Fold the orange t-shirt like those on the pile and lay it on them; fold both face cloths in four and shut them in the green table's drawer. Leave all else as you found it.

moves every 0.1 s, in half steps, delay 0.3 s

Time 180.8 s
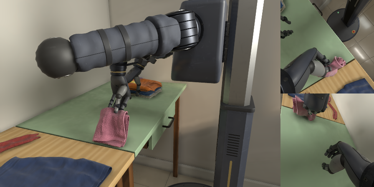C518 R491577489509599505411510456026t515526624i521567625m505567625r488568621l473570609e539534572 L479571427472573437471431434002t515464625i521448626m503447627r487453622l472451609e455513369

L511518521
R500498500 L510518524
L510518524
L510518524
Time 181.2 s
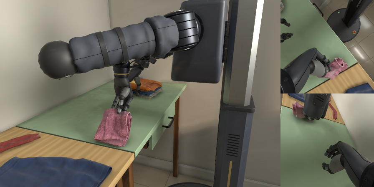C518 R491577489509599504411510456026t515526624i521567625m505567625r488568621l473570609e539534572 L482575432472572436471430434002t515464625i521448626m503447627r487453622l472451609e452515377

L510518524
L511518521
L510518518
L507518517
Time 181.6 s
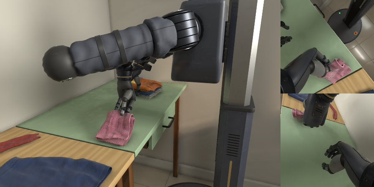C518 R491577489509599504411510456026t515526624i521567625m505567625r488568621l473570609e539534572 L484579437472572436471430434002t515464625i521448626m503447627r487453622l472451609e451518384

L506518515
L506518513
L506518515
L506518515
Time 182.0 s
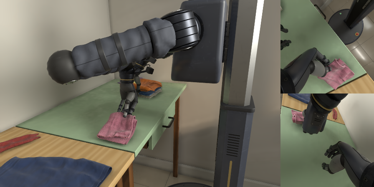C518 R491577489509599504411510456026t515526624i521567625m505567625r488568621l473570609e539534572 L486583441472572436471430434002t515464625i521448626m503447627r487453622l472451609e451522389

L508518514
L506516515
L504510509
hold
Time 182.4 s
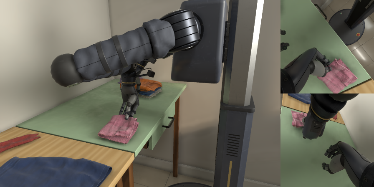C518 R491577489509599504411510456026t515526624i521567625m505567626r488568621l473570609e539534572 L487587444472572436471430434002t515464625i521448626m503447627r487453622l472451609e451525393

hold
hold
L500504500
L501508502
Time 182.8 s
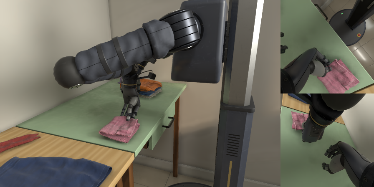C518 R491577489509599504411510456026t515526624i521567625m505567625r488568621l473570609e539534572 L488589446472572437471431434002t515464625i521448626m503447627r487453622l472451609e451526396

hold
L500502500
hold
hold
R495498504500502500500t500499500r500499500l500498500 Lt506457477
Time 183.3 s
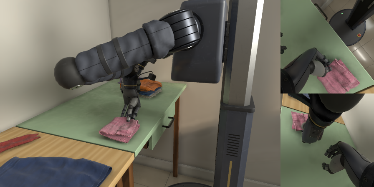C518 R491577489509599504411510456026t515526624i521567625m505567625r488568621l473570609e539534572 L488590447472572437471431434002t515464625i521448626m503447627r487453622l472451609e451527396

R491496510t501505499i500497499m500498499 L500498500t504467485i499517492m501509494r500495500l499495501
R488494512499504503500t500502500i500499500m499499500 Lt502489496i500500498m501496498r500487501l499490501
R488494512499506503500t501506499i500496499m500498499r500499500 L500498500t501506499i502490499m501489498r499483500l500484500
R487494510499506503500t501512497i500494499m500497499 L500498500t502509500i504485500m501488499r501489500l500488500
R487494510499504503500t500499500i500501500m500500501 L501498502t501511500i503489499m501490499r500491499l499490499
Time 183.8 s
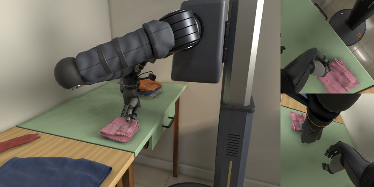C518 R490576490509599504410510457025t515527624i521567625m505567625r488567621l473569609e540533573 L488590447472572437471431434002t514464625i519447626m503447627r487453622l472450609e451527396

R490494511499504503500i500503501m500501501 L501498502i501494499m500495500l501495499
R488492514499506503500t499492502 L501496502t500502500i500500499m500499500r500497500
R484484522499512507500 L505490511i499502500m500501500
R479476531496520511500 L510484524l500499500
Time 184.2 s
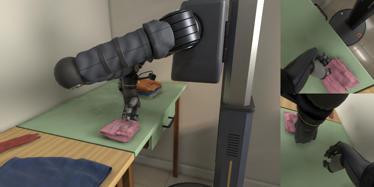C518 R487575492507600503408508461012t516536622i521562624m504564625r488566621l473568609e541533574 L488590447472572437471431434022t515471624i521433626m504434625r488437622l472435610e451527396

R476472536495526513500 L515480529t500499500m500501500
R475472539497526512500 L510478528502498499500
R478478540498524512500 L487470521512492497500
R481482541499522513500 L464462511522486495500
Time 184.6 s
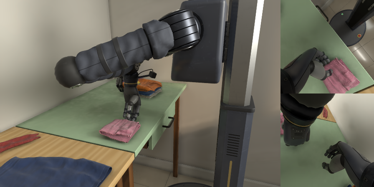C518 R483571497503600501405503469023t515528624i521566626m504566626r488566621l473568609e544531576 L489588449472572437471431434025t515473624i521434625m504434625r488434622l473432609e451527399

R484482538501522513500 L452458505525484493500
R484482539500524511500 L453458507526484491500
R485484541500524511500 L454458509526484491500
R483484542500522511500e515490509 L454460509525484493500
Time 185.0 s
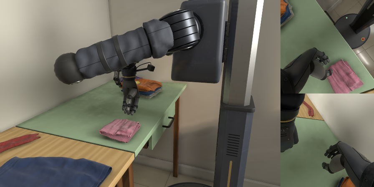C518 R478566506493600499401493488023t515528624i521566626m504566626r488566621l473568609e549530578 L487582454477578441473437427024t515472624i521434625m504434625r488434622l473432609e450524397

R483484540500522511500 L453460507525482493500
R484484539500522511500 L451460508525482493500
R491490534500518509500 L443466505523480497500e513480449
R497496529501512506500 L436474504520476500500
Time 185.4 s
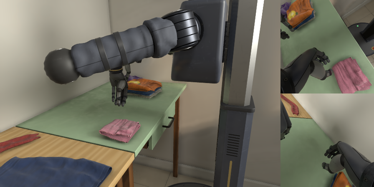C518 R474563515485599501401484505023t515528624i521566626m504566626r488566621l473568609e552529580 L477573457488589456480455413024t515472624i521434625m504434625r488434622l473432609e452519382

R501498528502508506500 L434478503518472501500
R501496528502508506500 L433478501519472503500
R500498526502508504500 L433476501519472503500
R500498526502510504500 L433478501519474503500
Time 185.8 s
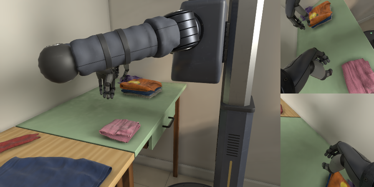C518 R472560523478598504404478518023t515528624i521566626m504566626r488566621l473568609e555528581 L465566459497596471493471404024t515472624i521434625m504434625r488434622l473432609e455515371

R500498526502510504500 L434478503519474503500
R500498526502508504500 L434478503518472501500
R501498528502508506500 L434478503518472501500
R500498526500508504500 L437478501517476504500
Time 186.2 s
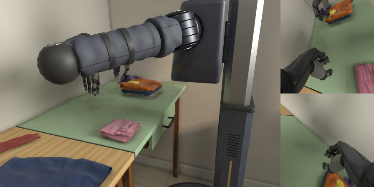C518 R472560529475597507406474524023t515528624i521566626m504566626r488566621l473568609e559528582 L450561459500599485514485402024t515472624i521434625m504434625r488434622l473431609e458515364

R502498514499506503500 L463486501510486502500
R500500504 L489496500
hold
hold
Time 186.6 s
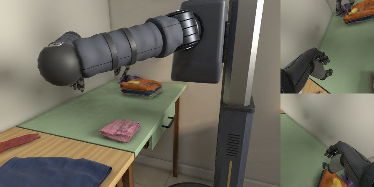C518 R472559535473596509409471530023t515528624i521566626m504566626r488566621l473568609e563527583 L436556460500600498534498406024t515472624i521434625m504434625r488434622l473431609e460515360

L500500500
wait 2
Re504530489
Re508556479
Re510562474
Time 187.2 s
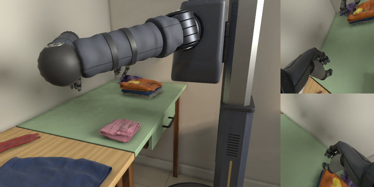C518 R472559536472596509409471531023t515528624i521566626m504566626r488566621l473568609e563527583 L434555461500600500536500407024t515472624i521434625m504434625r488434622l473431609e460515360

Re509562470
Re507564466
Re505566461
Re504566455
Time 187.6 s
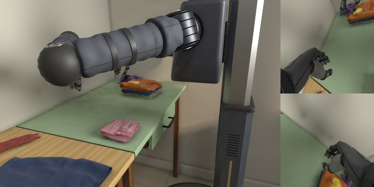C518 R472559536472596509409471531023t515528624i521566626m504566626r488566621l473568609e565537579 L434555461500600500536500407024t515472624i521434625m504434625r488434622l473431609e460515360

Re501568447
Re501568441
Re497566434
Re494562431
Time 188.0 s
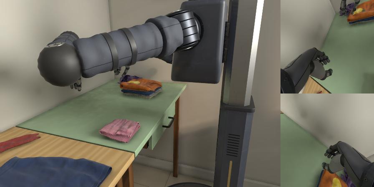C518 R472559536473596509409471531023t515528624i521566626m504566626r488566621l473568609e566551571 L434555461500600500536500407024t515472624i521434625m504434625r488434622l473431609e460515360

Re496540450
hold
hold
hold
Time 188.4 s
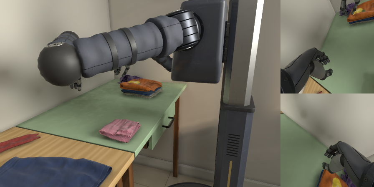C518 R472559536472596509409471531023t515528624i521566626m504566626r488566621l473568609e566565557 L434555461500600500536500407024t515472624i521434625m504434625r488434622l473431609e460515360

hold
B500500499
B501500493
B502500481
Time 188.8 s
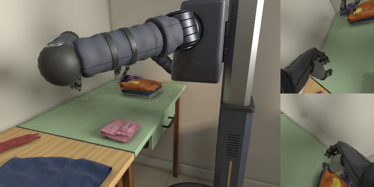C518 R472559536472596509409471531023t515528624i521566626m504566626r488566621l473568609e566567554 L434555461500600500536500407024t515472624i521434625m504434625r488434622l473431609e460514360

R502500504 L501500502 B503500467
B504500454
L502500504 B506500444
L502500504 B507500436
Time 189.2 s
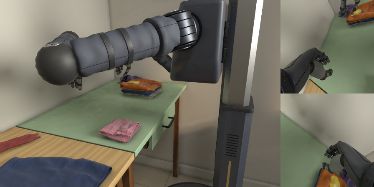C518 R474559539473596510411471534023t515528624i521566626m504566626r488566621l473568609e568567554 L434555465500600500532500405024t515472624i521434625m504434625r488434622l473432609e457514363

R501500502 B507500430
B507499427
L501498502 B507499426
B507499428
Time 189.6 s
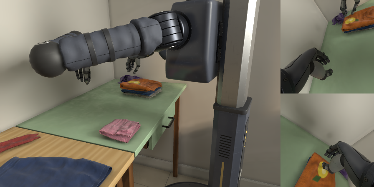C518 R490559556475596515418471550023t515528624i521566626m504566626r488566621l473568609e584567554 L438555491500600500515500401024t515472624i521434625m504434625r488434622l473431609e443515384

B507499432
B506500438
B505500447
L500500497 B504500458
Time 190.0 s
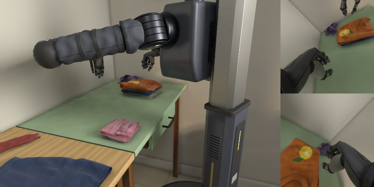C518 R514559572479596520431471567023t515528624i521566626m504566626r488566621l473568609e605567550 L448555520500600500493500400024t515472624i521434625m504434625r488434622l473431609e429515415

B503500470
R497500498 L498500496 B502500484
R495500497
hold
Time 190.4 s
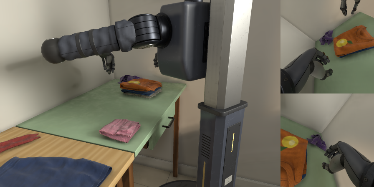C518 R532559580482596523442471576023t515528624i521566626m504566626r488566621l473568609e619567543 L459555539500600499478499403024t515472624i521434625m504434625r488434622l473431609e424515440

hold
hold
hold
hold
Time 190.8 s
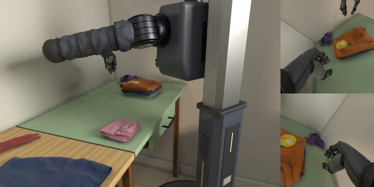C518 R533559580482596523443471577023t515528624i521566626m504566626r488566621l473568609e621567542 L460555540500600500476500403024t515472624i521434625m504434625r488434622l473431609e423515444

hold
L507506537
L515512575
L520514590
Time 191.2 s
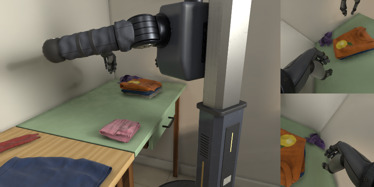C518 R533559580482596523443471577023t515528624i521566626m504566626r488566621l473568609e621567542 L460555540500600500476500403024t515472624i521434625m504434625r488434622l473431609e423515443

L520512590
L519512587
L517512586
L517512586502498501500
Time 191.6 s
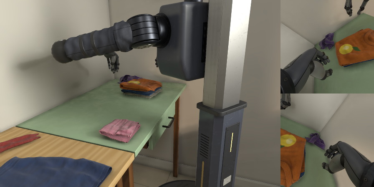C518 R533559581483596523443471577023t515528624i521566626m504566626r488566621l473568609e621567542 L463558556500600499476499403024t515472624i521434625m504434625r488434622l473431609e426517456

L516514588
L518514589e545498572
L517514583e548496570
L514522565
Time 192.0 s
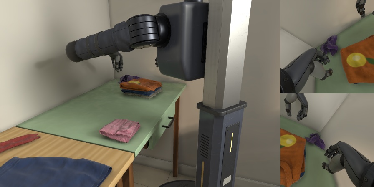C518 R533559580483596523443471577023t515528624i521566626m504566626r488566621l473568609e621567542 L467561575500600499476499403024t515472624i521434625m504434625r488434622l473431609e433519475

L510534549
L508538540
L506536539
L508536540
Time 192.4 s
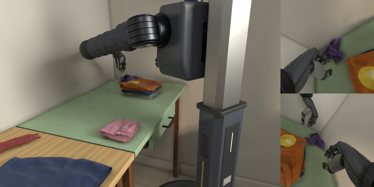C518 R533559580482596523443471577023t515528624i521566626m504566626r488566621l473568609e621567542 L470565591500600499477499403024t515472624i521434625m504434625r488434622l473431609e443519490

L508536536
L505534522
L502528508
L499524502
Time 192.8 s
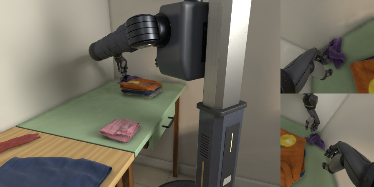C518 R533559580483596523443471577023t515528624i521566626m504566626r488566621l473568609e621567542 L472574600500600499477499403024t515472624i521434625m504434625r488434622l473431609e452522498

L500526500
L500526500
L501524503
L500514500
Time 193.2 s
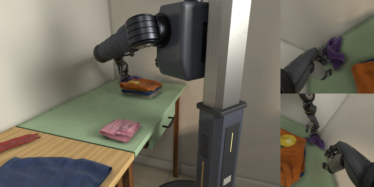C518 R533559580482596523443471577023t515528624i521566626m504566626r488566621l473568609e621567542 L472580602500600499477499403024t515472624i521434625m504434625r488434622l473431609e457525500

hold
L500500500
L500500500
L502502501
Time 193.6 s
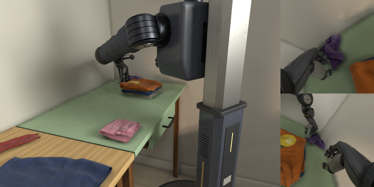C518 R533559580482596523443471577023t515528624i521566626m504566626r488566621l473568609e621567542 L472584602500600500477500403024t515472624i521434625m504434625r488434622l473431609e458527501

L505510503501502498500
L509522508501504498500
L513526510500504500500
L513526510500504500500
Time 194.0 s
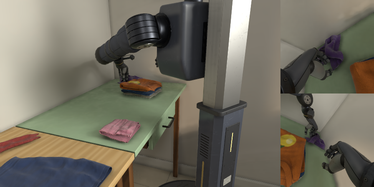C518 R533559580482596523443471577023t515528624i521566626m504566626r488566621l473568609e621567542 L473585602500600500476500403024t515472624i521434625m504434625r488434622l473431609e458527501

L508520505
L502514501
L498510499
L498510499
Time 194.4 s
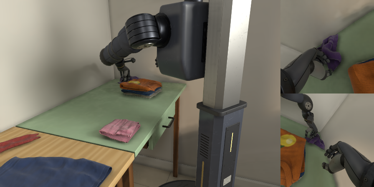C518 R533559580482596523443471577023t515528624i521566626m504566626r488566621l473568609e621567542 L475590604501600500474500404024t515472624i521434625m504434625r488434622l473431609e463530503

L500510500
L500508500
L500506500t500497500i500501500r500505500l500505500
Lt500492498i500503499m500501499
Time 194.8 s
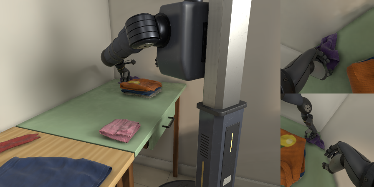C518 R533559580482596523443471577023t515528624i521566626m504566626r488566621l473568609e621567542 L475593604500600500474500404024t515472624i521434625m504434625r488434622l473431609e465531503

Lt501487497i500506499m500503500
Lt501490498i500505499r500502500l500502500
Lt500496499i500503500
Lt500501500m500501500r500502500l500503500
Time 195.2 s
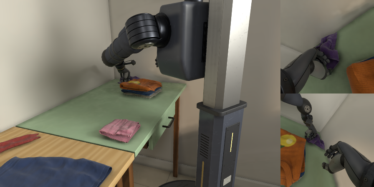C518 R533559580482596523443471577023t515528624i521566626m504566626r488566621l473568609e621567542 L475593604500600500474500404018t515468623i521436625m504435624r488438622l472436609e465531504

Lt501493498i500505499m500504499r500503500
Lt502479491i499512496m500507498
L500502500t504469483i499518492m500510496
Lt504471484i499518493m500509497r500502500l500502500
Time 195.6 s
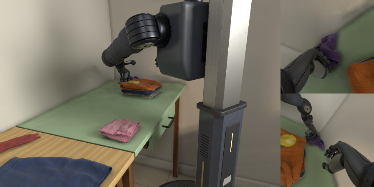C518 R533559580482596523443471577023t515528624i521566626m504566626r488566621l473568609e621567542 L475593604500600500474500404009t516462622i521440624m504438624r488440622l472438609e465531504

Li499519492
L500504500t504472484i499520492m501507498r500502500l500503500
L499504502t505471483i500522491m501508497r500503500l500503500
L499504502
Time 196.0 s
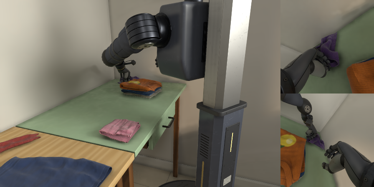C518 R533559580482596523443471577023t515528624i521566626m504566626r488566621l473568609e621567542 L475593605500600500474500404000t516456620i520440624m504444623r488443622l472440609e466531504

L499504502t506471483i503523491l500502500
L499504502m501508497r500502500l500502500
Lt506470483i503524491
Lt507469482i503524490
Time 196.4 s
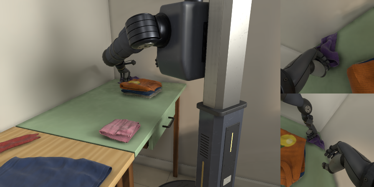C518 R533559580482596523443471577023t515528624i521566626m504566626r488566621l473568609e621567542 L475593605500600500473500404000t514455621i517440625m504445623r488446622l472443609e466531504

Lm500509496r500501500l500501500
L500506500i500524489r500501500l500501500
Lt504470482m500510496r500502500l500502500
hold
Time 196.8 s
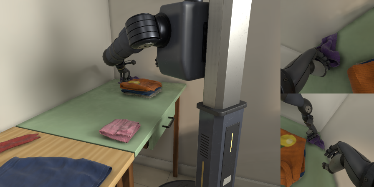C518 R533559580482596523443471577023t515528624i521566626m504566626r488566621l473568609e621567542 L475593605500600500473500404000t516455621i522441625m505445624r488447622l472445609e467531505

Li496524489
Li497525489
Lm501510495
Lt505470481r500501500
Li498526489l500501500
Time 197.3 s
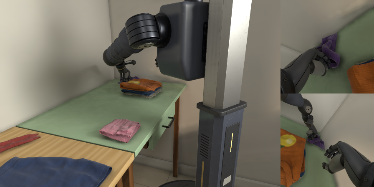C518 R533559580482596523443471577023t515528624i521566626m504566626r488566621l473568609e621567542 L475593605500600500473500404000t516453621i523441625m504446624r488449622l472447609e467531505

L497498498
L492486495
L490476494t505469481i497526488m501510495r500501500l500501500
L490468494e473482490
L487468490
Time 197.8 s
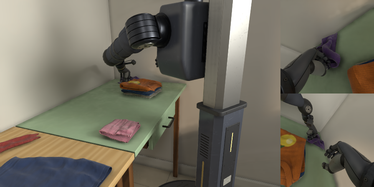C518 R533559580482596523443471577023t515528624i521566626m504566626r488566621l473568609e621567542 L475593605500600500473500404000t516453621i523442626m503447624r488450622l472448609e466531505

L486476484t506469481
L483482482
L481484481
L483482482
